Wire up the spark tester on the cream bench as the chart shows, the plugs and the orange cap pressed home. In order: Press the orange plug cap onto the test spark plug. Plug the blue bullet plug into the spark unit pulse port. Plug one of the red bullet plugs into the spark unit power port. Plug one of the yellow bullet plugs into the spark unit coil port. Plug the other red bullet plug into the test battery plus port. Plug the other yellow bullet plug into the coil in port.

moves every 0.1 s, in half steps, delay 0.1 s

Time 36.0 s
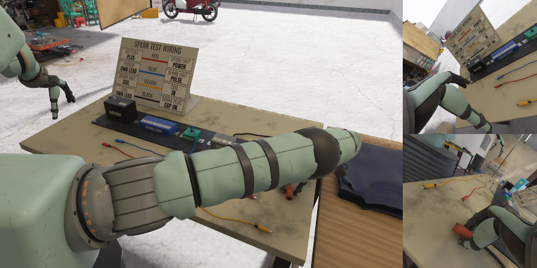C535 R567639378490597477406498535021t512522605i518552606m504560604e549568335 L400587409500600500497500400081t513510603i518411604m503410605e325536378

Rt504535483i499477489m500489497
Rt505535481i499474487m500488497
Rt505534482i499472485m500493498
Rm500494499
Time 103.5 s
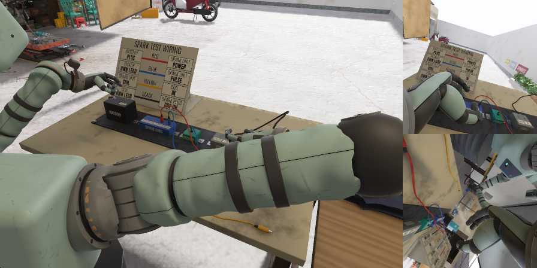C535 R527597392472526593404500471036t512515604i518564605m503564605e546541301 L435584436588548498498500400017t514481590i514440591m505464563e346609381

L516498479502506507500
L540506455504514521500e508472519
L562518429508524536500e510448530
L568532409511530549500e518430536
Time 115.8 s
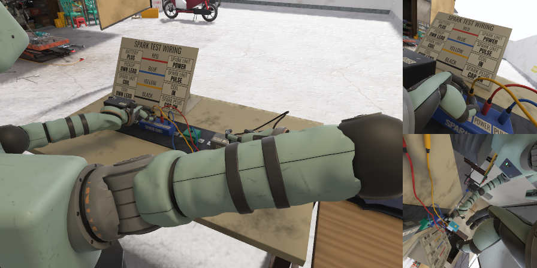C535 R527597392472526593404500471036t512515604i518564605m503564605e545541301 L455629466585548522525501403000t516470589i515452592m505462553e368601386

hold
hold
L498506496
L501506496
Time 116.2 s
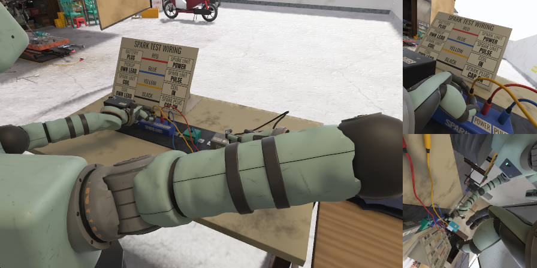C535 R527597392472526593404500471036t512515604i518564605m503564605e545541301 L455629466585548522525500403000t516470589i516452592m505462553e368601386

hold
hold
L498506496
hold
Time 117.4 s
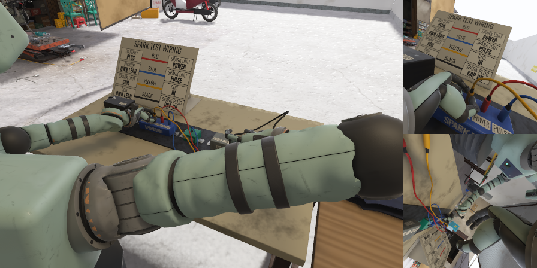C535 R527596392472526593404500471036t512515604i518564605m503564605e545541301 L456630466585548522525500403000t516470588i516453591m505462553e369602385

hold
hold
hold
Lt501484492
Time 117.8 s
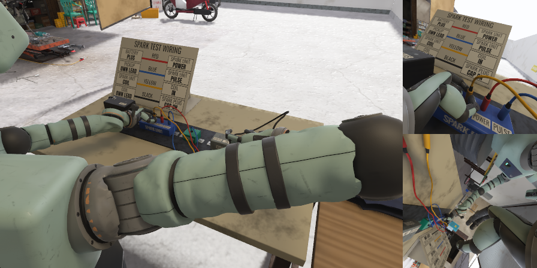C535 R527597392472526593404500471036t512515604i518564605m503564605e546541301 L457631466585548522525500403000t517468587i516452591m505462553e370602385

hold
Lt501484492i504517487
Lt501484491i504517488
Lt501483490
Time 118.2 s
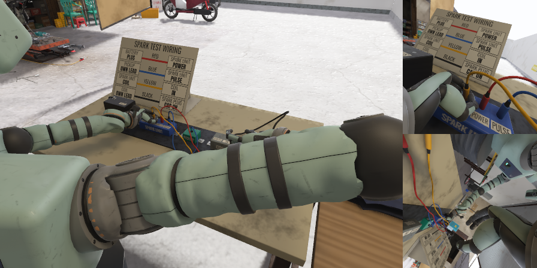C535 R527597392472526593404500471036t512515604i518564605m503564605e545541301 L457632466585548522525500403000t517465588i516458590m505462553e370602385

Lt502482488i505518485
L497496498500500500500t502481487i505519484
hold
hold
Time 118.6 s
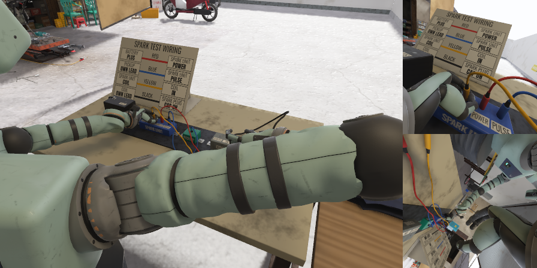C535 R527597392472526593404500471036t512515604i518564605m503564605e545541301 L457632466585548522525500403000t517464589i516458591m505462553e370602385

hold
Lt502481486i505519483
L498496496
Lt502482486i505518483
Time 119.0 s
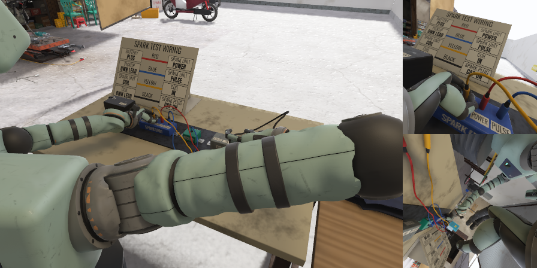C535 R527597392472526593404500471036t512515604i518564605m503564605e545541301 L457631466585548522525500403000t516464589i516458591m505462553e370602385

hold
Lt502483486i505517484
L498496496t502484486i505516484
Li505515484
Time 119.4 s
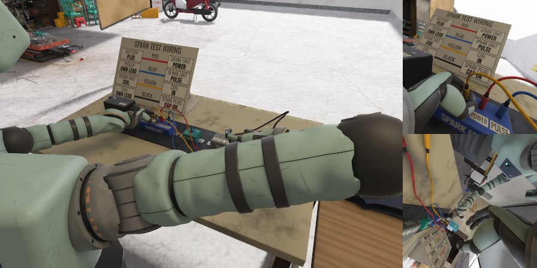C535 R527597392472526593404500471036t512515604i518564605m503564605e545541301 L458631466585548522525500403000t516464589i516458591m505462553e371602385

L497496498t502485486
Lt502486486i505514485
Lt502487487i505513486
Lt501491491i504508490m500500501
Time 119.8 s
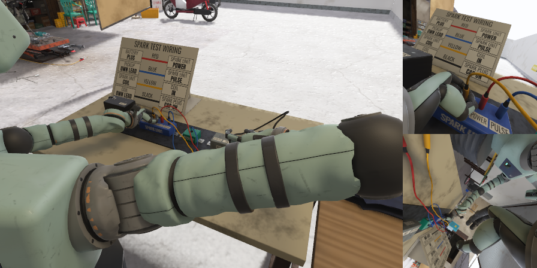C535 R527597392472526593404500471036t512515604i518564605m503564605e545541301 L458631466585548522525500403000t517465587i516459589m505462552e371602385

Lt498505498i500493499m500502503
Lt497517502i498478503m500502507
Lt497523503i497475504m500501506
Lt498517504i497480503m500500506
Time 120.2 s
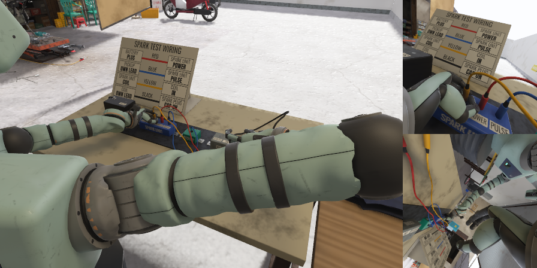C535 R527596392472526593404500471036t512515604i518564605m503564605e545541301 L458631466585548522525500403006t515474587i515446591m505464556e371602385

Lt499508502i499493501
L494498498t500501501i500501500m500500505
L488498499t500498500i500504499m500500503
L488494499501498498500i500504499
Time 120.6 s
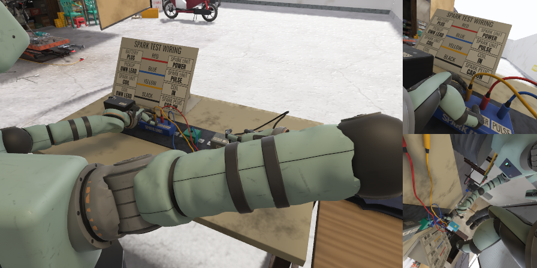C535 R527597392472526593404500471036t512515604i518564605m503564605e545541301 L457632466585548522525500403024t514486590i514435592m505464562e370602385

L494492498t500498500m500499501
L497492498500500500500t500498500i500502500
Lm500499500
Lt500498500i500501500m500500499
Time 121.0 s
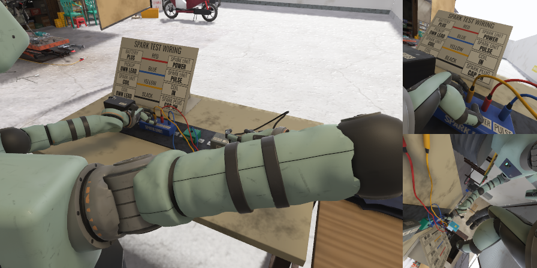C535 R527597392472526593404500471036t512515604i518564605m503564605e545541301 L456631466585548522525500403020t514483590i514438592m505463563e369603385

Li500501500
hold
Li500501500
Li500501500
Rt501499501i500502501m500499500 Lt500499501
Rt500492501i498509501m500488493
Rt500484501i497518501m501479480
Rt500478499i496520499m502475467
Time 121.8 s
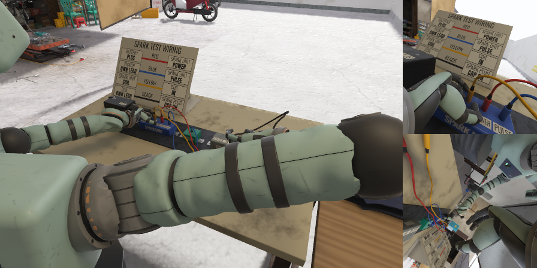C535 R527597392472526593404500471042t512508606i516573607m504552597e545541301 L456631466585548522525500403017t514481591i514440592m505463562e369603385

Rt500482497i496516497m501486468
Ri498508497m501494480
Rt500496499m500500490
Rm500499495
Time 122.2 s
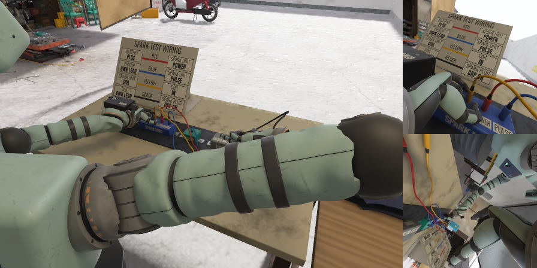C535 R527597392472526593404500471059t513490603i513587605m505537566e545541301 L456631466585548522525500403017t514481591i514440592m505463562e369603385

Rt500502501i500499501
Rt500507501i500494499
Rt501510498i500488492
Rt500512491i500488488
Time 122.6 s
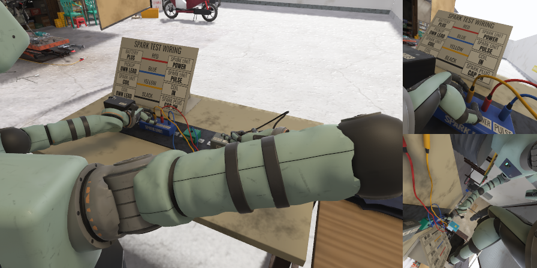C535 R527597392472526593404500471052t513494605i513581605m505536563e545541301 L456631466585548522525500403017t514481591i514440592m505463562e369603385

Rt500511488i500490488
Rt500510488i501491493
Rt501512493i501490497
Rt501511497i501492499
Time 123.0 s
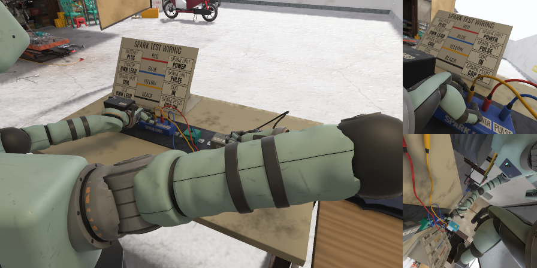C535 R527597392472526593404500471030t513509593i514567592m505536563e545541301 L456631466585548522525500403017t514481591i514440592m505463562e369603385

hold
Rt499501499i500495499m500500499
Rt499496500i500499500m501500500
Rt500500499
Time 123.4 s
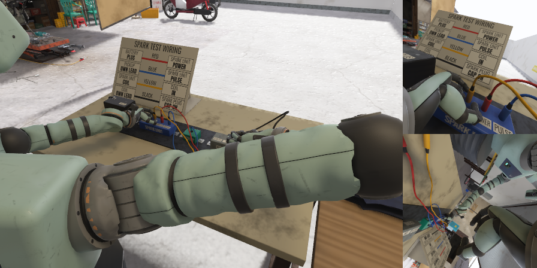C535 R527597392472526593404500471018t513517591i514559591m505536562e545541301 L456631466585548522525500403017t514481591i514440592m505463562e369603385

Rt501503500
Rt501503500i500499500
Rt500508498i501491497m500500498
Rt500501500i500501500m499500500
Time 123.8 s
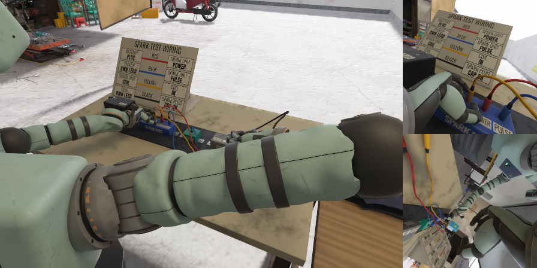C535 R527597392472526593404500471017t514518590i514559591m506536562e545541301 L456631466585548522525500403017t514481591i514440592m505463562e369603385

Ri500502500
L498494496
hold
L486486495
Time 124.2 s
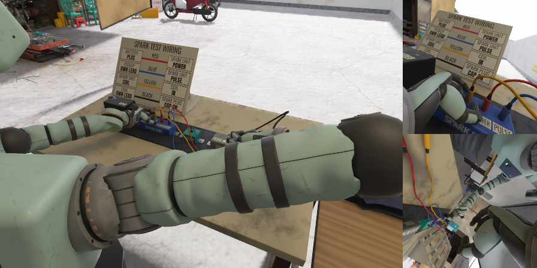C535 R527597392472526593404500471016t514519590i514559591m505536562e545541301 L456630466585548522525500403017t514481591i514440592m505463562e369603385

L472474491
L458460485
L446448478
L448440460500506500500e421482505
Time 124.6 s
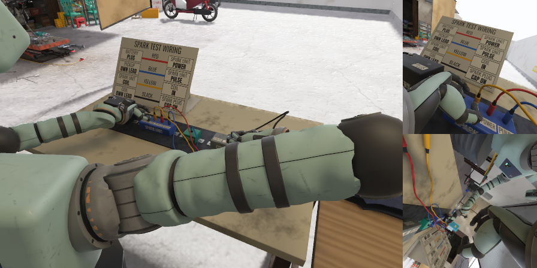C535 R527597392472526592404500471016t514519590i514559591m505536562e545541301 L449624464585548523526500403016t514481591i514440592m505463562e361603386

L462440438500512500500e422478500
L480446421500516500500e434484497
L494452412498518499500e448486495
L502456408498520499500e458486495
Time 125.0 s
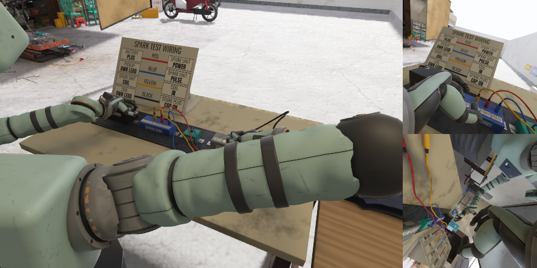C535 R527597392472526592404500471016t514519590i514559591m505536562e545541301 L442611447587548514516500401016t514481591i514440592m505463562e342599385

L505458405500520500500e465484496
L506460406500520500500e470484497
L507462409498520499500e477484497
L505464418498518499500e481484498
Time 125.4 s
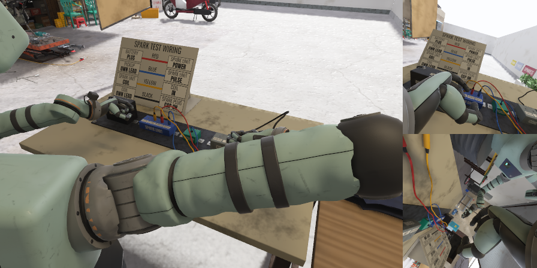C535 R527597392472526593404500471016t514519590i514559591m505536562e545541301 L443604429588548504504501400016t514481591i514440592m505463562e336597384

L505468428500516500500e486484502
L504474440500514500500
L503478450500512500500
L502484468500508500500
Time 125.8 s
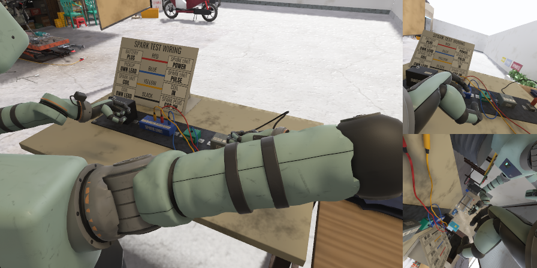C535 R527597392472526592404500471016t514519590i514559591m505536562e545541301 L444598414588548495493501400016t514481591i514440592m505463562e333594384

L500492487
hold
hold
hold
B500503496
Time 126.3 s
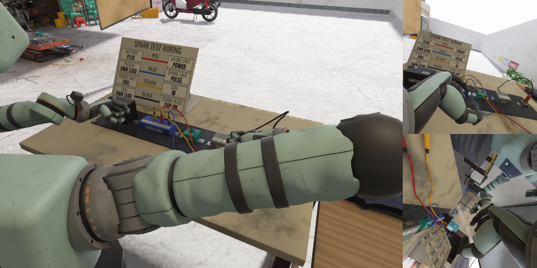C535 R527597392472526593404500471016t514519590i514559591m505536562e545541301 L445597412587548492491501400016t514481591i514440592m505463562e332593384

B501509485
B502516472
B503524460
B504531450
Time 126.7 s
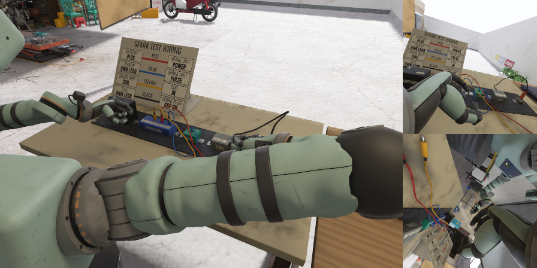C535 R528597386478526594403500477016t514519590i514559591m505536562e542541296 L447597410587548487485501401016t514481591i514440592m505463562e332593389

B506536441
B507540433
B507542428
B507543427
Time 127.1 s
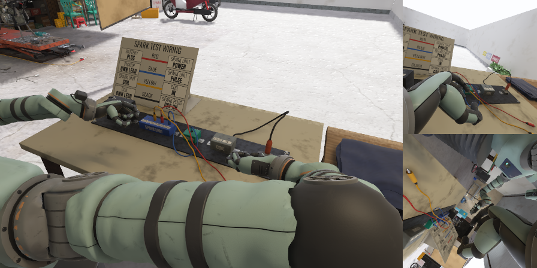C535 R526597367496526597400500496016t514519590i514559591m505536562e525541277 L452597407583548470466501406016t514481591i514440592m505463562e335593406

B507543428
B507542431
B506538436
B505533444
